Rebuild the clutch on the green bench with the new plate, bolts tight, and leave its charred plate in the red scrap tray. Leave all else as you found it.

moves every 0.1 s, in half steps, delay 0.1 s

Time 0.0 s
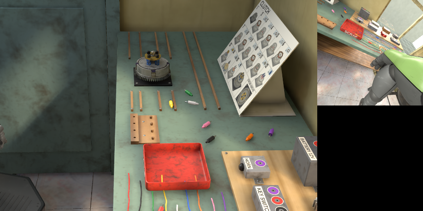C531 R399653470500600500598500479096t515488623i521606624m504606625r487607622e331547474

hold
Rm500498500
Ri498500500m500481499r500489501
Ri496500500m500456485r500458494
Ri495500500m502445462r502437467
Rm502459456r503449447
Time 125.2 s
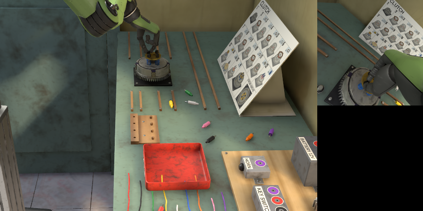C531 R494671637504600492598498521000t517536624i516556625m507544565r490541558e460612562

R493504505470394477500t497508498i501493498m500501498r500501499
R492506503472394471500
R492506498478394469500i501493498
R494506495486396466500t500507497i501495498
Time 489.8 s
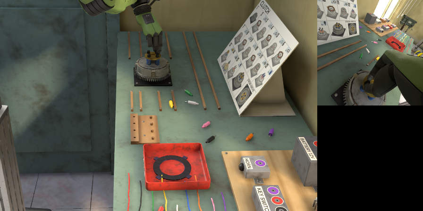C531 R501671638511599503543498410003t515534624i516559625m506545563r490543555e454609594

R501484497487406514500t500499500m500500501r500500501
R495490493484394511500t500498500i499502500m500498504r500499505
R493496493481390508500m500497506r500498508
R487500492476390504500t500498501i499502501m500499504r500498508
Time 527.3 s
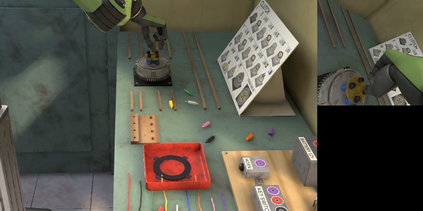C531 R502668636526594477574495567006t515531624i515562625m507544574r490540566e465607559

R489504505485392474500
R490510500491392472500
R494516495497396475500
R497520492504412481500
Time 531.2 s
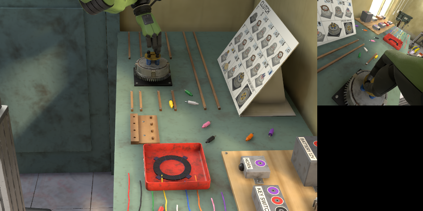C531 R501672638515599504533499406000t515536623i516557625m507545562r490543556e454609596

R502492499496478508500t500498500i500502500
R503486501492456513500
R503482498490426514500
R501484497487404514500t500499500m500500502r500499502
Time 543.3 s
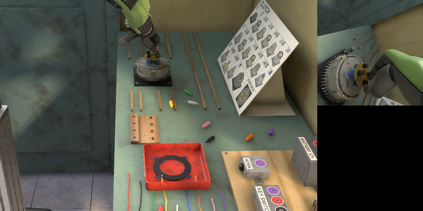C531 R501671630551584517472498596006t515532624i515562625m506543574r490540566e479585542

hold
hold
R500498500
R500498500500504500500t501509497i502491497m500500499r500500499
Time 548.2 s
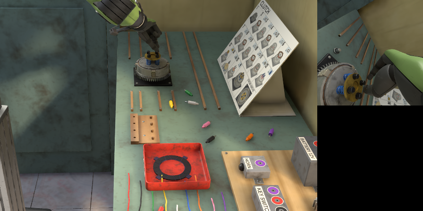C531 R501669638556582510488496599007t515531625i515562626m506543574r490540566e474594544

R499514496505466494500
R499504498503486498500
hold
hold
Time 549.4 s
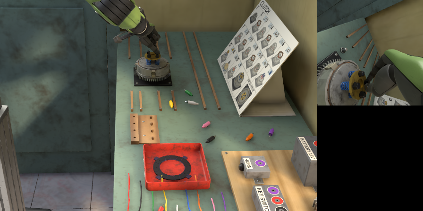C531 R501672638554584506496496600000t514536624i516557625m506544570r490540562e471598546

R507498507511606529500i501491497m500500497
R511498505515608529500m500500497r500501497
R510498500522608524500t503508498i501493498m500500497r500501497
R508496497526608521500t504506498i501495498m500500497
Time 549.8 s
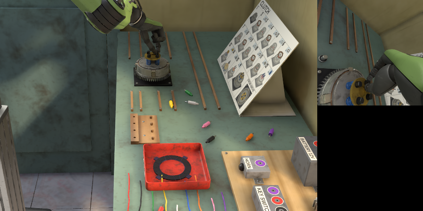C531 R501672638529593479565496576000t513536624i516557625m506544567r490541559e464608558

R508496494529608514500t503504499i500497499m500501498r500501499
R507498495530608508500t503502499i501497499m500500501r500501501
R505498494527608503500i500498500m500500503r500500503
R502498496523608498500r500499503
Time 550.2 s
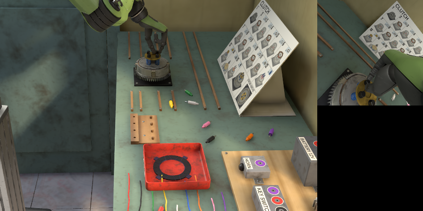C531 R501672638502599489600498499000t511536623i516558625m506544565r490542557e459612573

R502500496518608495500t505503499i501495498m500500502
R499502496516608491500t502503499i501495498
R498502497513600486500t501503500
R498502497510588483500t502507499i501492498m500500499
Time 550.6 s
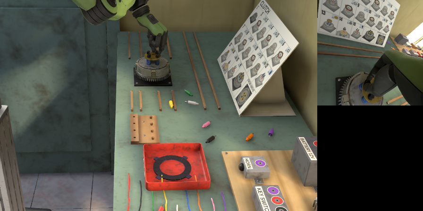C531 R501671638501600501577499436000t515536623i516558625m506544567r490541560e457611584

R496502498509568484500t502511497i502487496m500500498r500501499
R497502499505548487500m500500497r500501498
R499502498504524492500t501507498i501491497m500500497r500501497
R502500499502508496500t500504499i500493498m500501498
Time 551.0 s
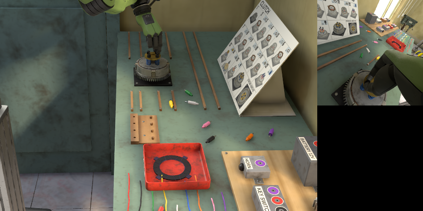C531 R501672638513599504536499407000t515537624i517558625m507544566r490542559e454609595

Rt501502499i500495498
Rt501501500i500496499m500500502r500500502
Ri500498499
Rt500501500i500499500m500499500r500500501
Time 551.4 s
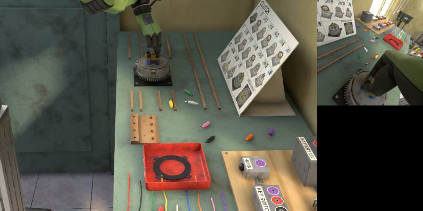C531 R501671638515599504533499406001t515536624i516558625m507545564r490542557e454609595

R500500500498494501500t500499500i500501500m500500498r500500498
R502494499496478508500t500498500i500502500r500500498
R503486498492456513500t500497500i500503500
R502480496489428515500
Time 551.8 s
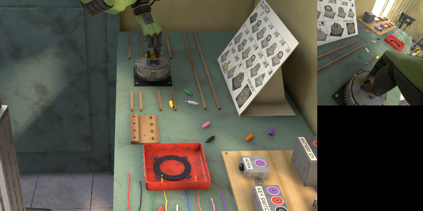C531 R501671638513599504539498408002t515534624i516560626m507544564r490542557e454609594

R498482494487404514500m500499503r500499503
R492490488484392511500t500499500m500499507r500499505
R485496486480390506500r500499505
R480500485476392504500r500499505
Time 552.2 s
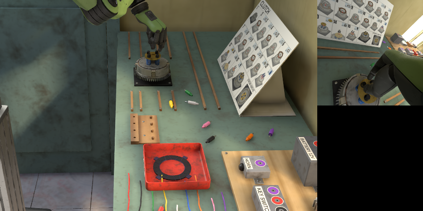C531 R500668636502600496590497457005t515532624i516562626m507543568r490541560e459611574

R477500484473392499500m500500502r500499504
R477500484472392495500m500500502r500499503
R475502485473392492500m500500502r500500502
R479508488475392488500m499500502
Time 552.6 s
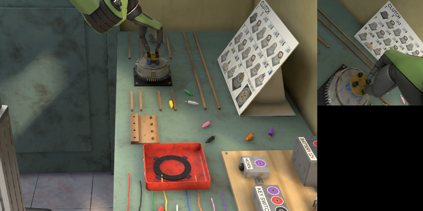C531 R497667632510598483597494524006t515532624i516562626m507543571r490540565e463609560

R483516490479394488500m499500502
R488520494486414487500
R493520497492438491500
R497514499497466495500
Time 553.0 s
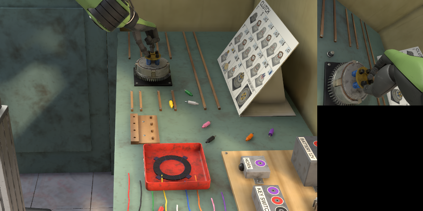C531 R494669630532593484556496583005t515532624i516562626m506543573r490540566e469601547

hold
hold
hold
Rt500503500i500496500
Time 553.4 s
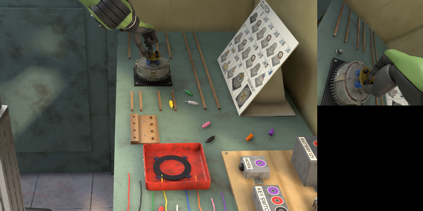C531 R494671630536592487542496590006t515532624i516562626m506543574r490540566e470599545

R500500500500502500500t501506499i501492498
R500500500501512502500t500503500i500497500
R501500502503524505500t501505498i501494498r500500499
R501500502506544508500t501509497i501491497m501500497r500500497
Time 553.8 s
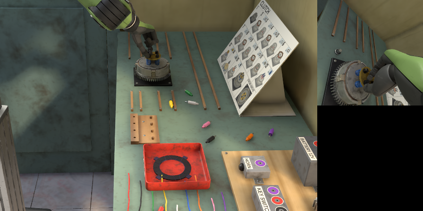C531 R494671630534593486548496588002t515534624i516559626m506543574r490540566e469600545

R504500502508564512500t501508497
R506498501515586514500t501508498m500500497r500500497
R506496498519600514500t501508498i501491497m500500497r500500497
R505496497524606510500t502510497i502490496m500500497
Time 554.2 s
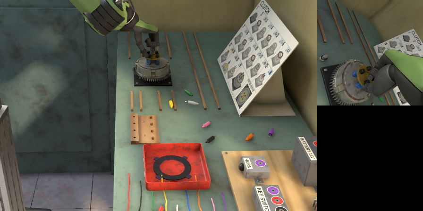C531 R494671630517597481584496554000t515535624i516557625m506543571r490540562e465606551

R504498495526608506500m500500497r500500497
R501498494529608499500t502509498i502491497m500500497
R501498494528608495500m500500497r500501497
R499498496529608489500t501510497i501489496m500500497
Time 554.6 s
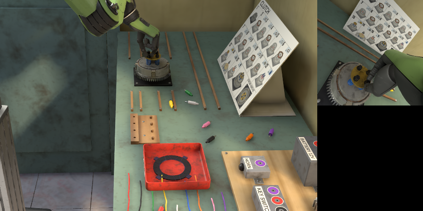C531 R494671629502600496595496470000t514536624i517558625m507544566r490541559e458613566

R497500495527606483500t502507498i501493498m500500497r500501498
R496500498527600479500t505502499i500497499m500501498r500501499
R496500501525590476500m500501501r500501501
R497500502521570478500t506500500m500500503r500500503
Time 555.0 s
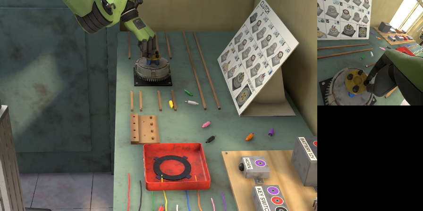C531 R493672629515599507559497419000t508537623i516557625m507544564r490542557e455615574

R501500504516548481500t507497502i499501501m500499509r500498508
R506500505509524489500t509496503i499502501
Rt511495503r500499505
R509500506503502498500t513494503m500500502r500500502
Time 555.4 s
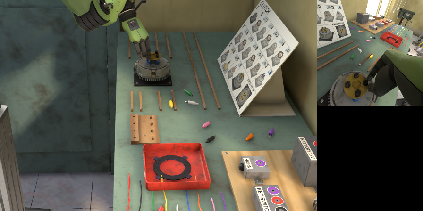C531 R493672629527596510533500406000t507539623i516558626m507543572r490540564e452616579

Rt515493503m499500502
Rt517493503r500500501
Rt518492503
Rt519492503
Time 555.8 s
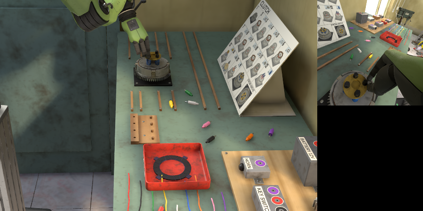C531 R492672628528596510532501405000t508539623i516559626m506543574r490540566e452616579

R504502502500500500500t520491502
Rt521491502
Rt520491501
Rt519491501
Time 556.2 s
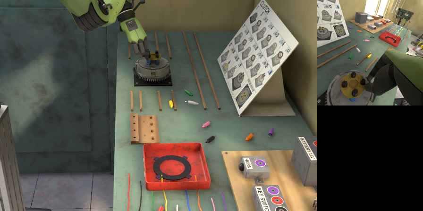C531 R491672628527596509532500405000t513537624i516559626m506543574r490540566e452616578

hold
Rt519490501i500501500
Rt519487501i500503500
Rt519487501
R512496511t520487501
R512492511t520488501
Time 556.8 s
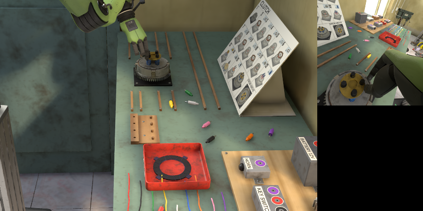C531 R491671628527596510533500405010t521527625i516561626m506543575r490540566e452616578

R511486505502498496500t506497500
R507478503504494495500t503499501
R503476498498474501500t497500501
R505480497490448510500t490505500
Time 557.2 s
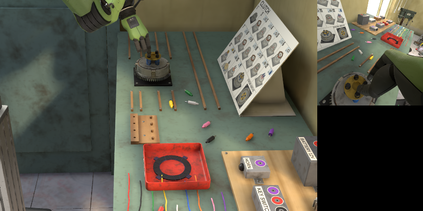C531 R493668629528595512536501407012t528525625i516561626m506543575r490540566e453616577

R509488496480426516500t488506499
R512494499472416519500
R511498502470418516500t495503499
R507498503472428512500
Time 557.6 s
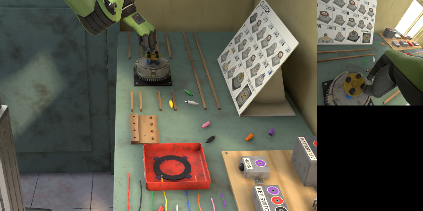C531 R494666628512599507578495438006t516531625i516561626m506543575r490540566e458613569

R504498502477444509500
R501498502485460506500
R500500500491476504500
hold
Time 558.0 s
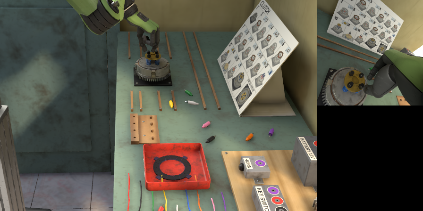C531 R495666628506600495595493471005t515532624i516561626m506543575r490540566e460611564

R500500500500498500500
hold
R500500500
R496500501498494501500
R491500504497484502500
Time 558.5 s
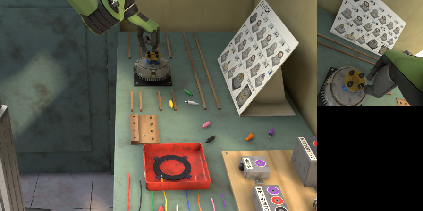C531 R495666628506600495596493473005t515532624i516561626m506543575r490540566e461611563

R492500510493468505500
R496502519492456503500
R502502530490442502500
R502502538488432501500
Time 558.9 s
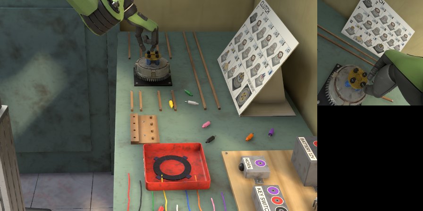C531 R493666631505599491600494499005t515532624i516561626m506543575r490540566e462610561

R501508533489438498500
R500514524492454498500
R500516514497474499500
R499518506499490503500
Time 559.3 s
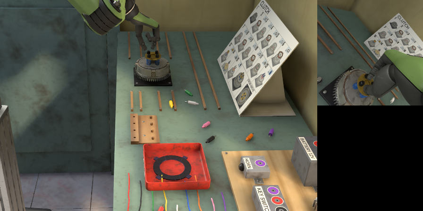C531 R494668636510599487594495535005t515532624i516561626m506543575r490540566e462610560

R498516501
R500512500
hold
R500502500
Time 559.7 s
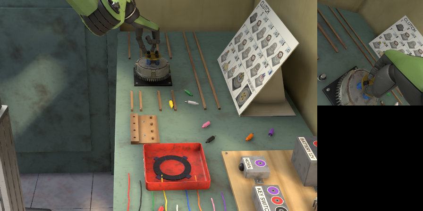C531 R494671637509599487592496539005t515532624i516561626m506543575r490540566e461611560

hold
hold
Rt500504500i500496500
hold
Rt500504500
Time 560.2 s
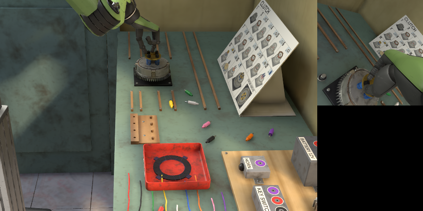C531 R494671637509599487592496539003t515533624i516559626m506543574r490540566e461611560

R500500500501502502500t500502499i500496498
R500500500504512502500t501508497i502491496m501500497r500500498
R500500500508526504500t501513495i502486494r500500497
R501500497511542505500t502517494i503484494m500500497
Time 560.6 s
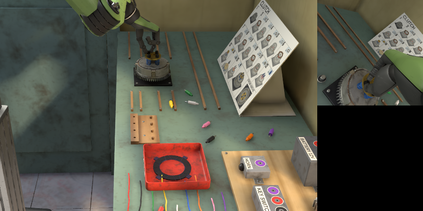C531 R494671637507599489595497531000t515535624i516556625m507543572r490540564e461611561

R501500497513556505500t503523490i504478490m500500497r500500497
R501500497513562505500t504524490i504477489m500500497r500500497
R501500497512564504500i504477489m500500497
R501500497509564503500t505522491m500500497r500500497
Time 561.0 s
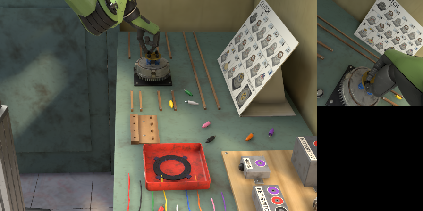C531 R494671637500600497599499489000t513537623i517556625m506544569r490540561e458613568

R499500498507564503500t506521491i503479490m500500497
R499500498504564499500t506520492i504481491m500500497r500501497
R497500499503564498500t506519493i504482492m500500497
R497500499502564496500t505518494i503483493m500500497r500501498
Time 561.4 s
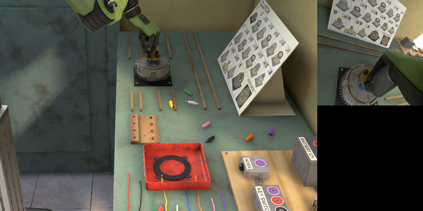C531 R494671637500600501587501450000t514536623i516556625m506544566r490541558e456614575

R498500501503562493500t505517494m500501498r500501499
R501500502503562491500t507515494i496483492r500501499
R497500499505562487500t508514495i501484494m500501499r500501499
R493500497509558482500t507514495i502486495r500501499
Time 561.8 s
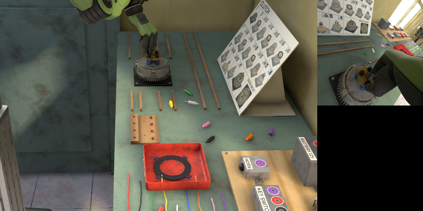C531 R494672637506600503556499417000t513536623i516556625m507545563r490542556e453613586

R493500500512550479500
R496502501507532485500t505513496i502486495
Rt504512496i502487495
R500500500
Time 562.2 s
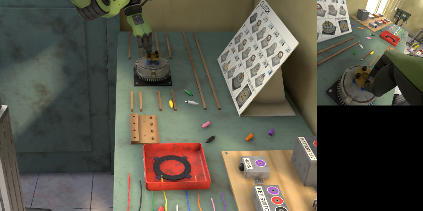C531 R493672637518598505529500404000t515536624i516557625m507545562r490543556e451612592

hold
Rt503509498i502491497
R500500500500498500500t501503499i500497499
R501498502499496503500t500499500i500501500
R501492502496480508500t500498500i499502500
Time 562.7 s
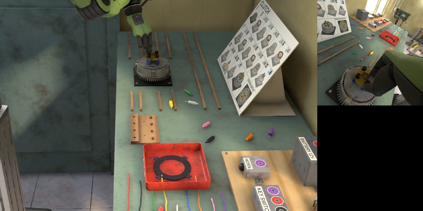C531 R493671637518598505530500405000t515536624i516557625m507545562r490543556e451612592

R503486501491462516500t500498500i499503500
R509482496488436518500i500501500
R516482491487416516500i500502500m500500501r500500501
R520488484485406510500t500499500i500502500m500499505r500499505
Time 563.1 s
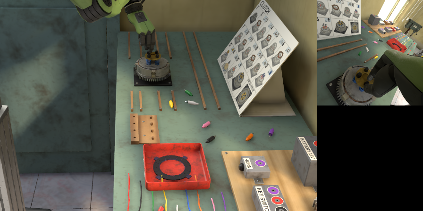C531 R494669637508600503554498416004t515533624i516560626m507545562r490543556e453613587

R525496480483404507500m500499504
R526500482476404504500t500499500m500499507r500499505
R524500486469406504500r500499505
R518506490467406501500m500501504r500499505
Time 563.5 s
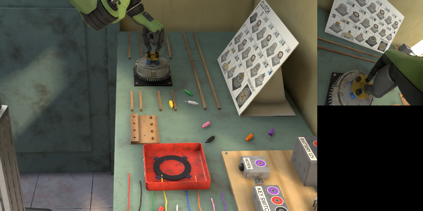C531 R499668633503600493595495469005t515533624i516562626m507544567r490542561e460612571

R512514492468408500500m500500502
R504518495477424499500m500500502r500499502
R499518498487444499500m499500502
R498512501494470499500m499500502
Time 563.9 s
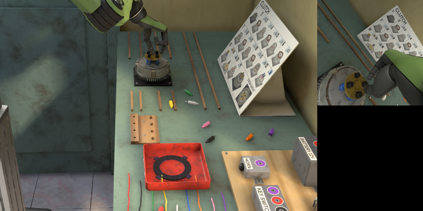C531 R502670630514596476593496536005t515532624i516562626m507544572r490540566e464608560

Rm500500502
hold
hold
R497500499i500495500
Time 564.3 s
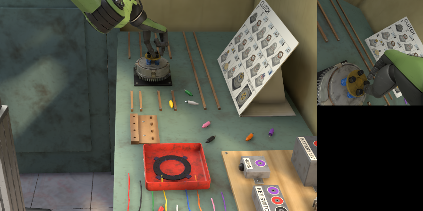C531 R502671631516596475590496544005t515532624i516562626m506544574r490540566e464608559

Rt501504499i501494498m500500499
R499500498t501508498i501491497m500500498r500500498
R499500498500504500500t501509498i501492497m500500497r500500497
R500500500503514501500t500508498i501492497m500500497
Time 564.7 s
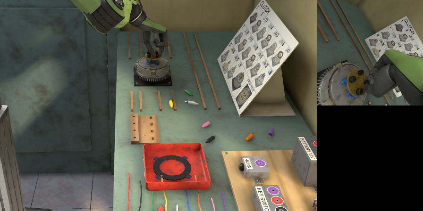C531 R502671630516596476590496544001t515535623i516558625m507544574r490540566e464608559

R500500500506526501500t501508498i502491497m500500497r500501498
R502500499509542503500t501509497i502490496r500501498
R503502498514558503500t502510497i502489496m500500498
R502500496517564500500t502512497i501488496
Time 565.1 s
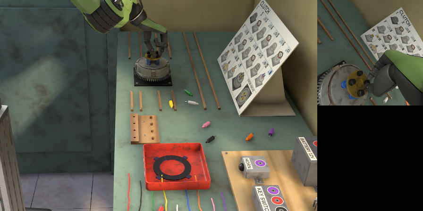C531 R502671630510597477596496527000t514536623i517557624m507544570r490541562e463609562

R499500496518566497500t504513496i502487496r500500499
R501500494519564496500t504513495i502485494m500500499
R501502494520564494500t504514495i503484494r500500498
R498500494520564491500t504515495i503483493m500500498
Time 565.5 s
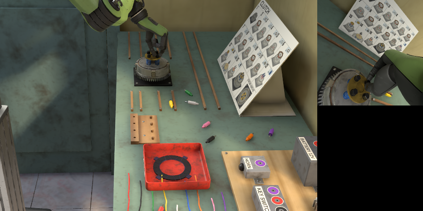C531 R502671630503599487598495481000t514537623i516557625m507544569r490541561e461611569

R497500495521566488500t504517494i503482493r500501498
R497502495521566485500t504517493i503481492m500500498
R495502496520564484500t504518492i504480491m500500498r500501499
R495502496522564482500t504519492i504479490r500501498
